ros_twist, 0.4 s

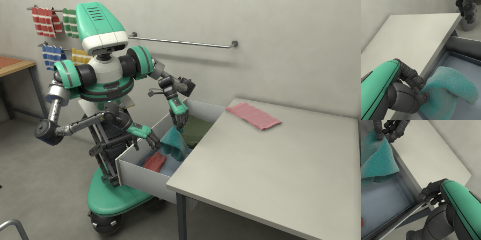R 552 -40 281, 5 7 -100, 56 83 9, 69, tips 15 5 125, 21 89 126, 4 89 125, -13 90 122, -27 89 109. L 488 168 280, -1 0 -100, -100 0 1, 3, tips 18 -40 123, 20 -59 126, 4 -56 125, -13 -51 122, -27 -53 110. Base. Camera 1454 -457 976, -72 48 -50, 57 82 -4

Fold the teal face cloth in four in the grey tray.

right_twist: {linear: {x: 0.014, y: 0.091, z: 0.001}, angular: {x: -0.04, y: 0.02, z: 0.15}}
right_gripper: {position: 0.080}
right_thumb: {thumb_x: 0.000, thumb_y: -0.009, thumb_z: 0.000}
right_index: {index_x: 0.000, index_y: 0.010, index_z: 0.000}
right_middle: {middle_x: 0.000, middle_y: 0.010, middle_z: 0.000}
right_ring: {ring_x: 0.000, ring_y: 0.010, ring_z: 0.000}
right_little: {little_x: -0.001, little_y: 0.006, little_z: -0.002}
left_twist: {linear: {x: 0.000, y: 0.000, z: 0.000}, angular: {x: 0.00, y: 0.00, z: 0.00}}
left_gripper: {position: 0.000}
left_thumb: {thumb_x: 0.000, thumb_y: 0.000, thumb_z: 0.000}
left_index: {index_x: 0.000, index_y: 0.000, index_z: 0.000}
left_middle: {middle_x: 0.000, middle_y: 0.000, middle_z: 0.000}
left_ring: {ring_x: 0.000, ring_y: 0.000, ring_z: 0.000}
left_little: {little_x: 0.000, little_y: 0.000, little_z: 0.000}
cmd_vel: {linear: {x: 0.000, y: 0.000}, angular: {z: 0.000}}
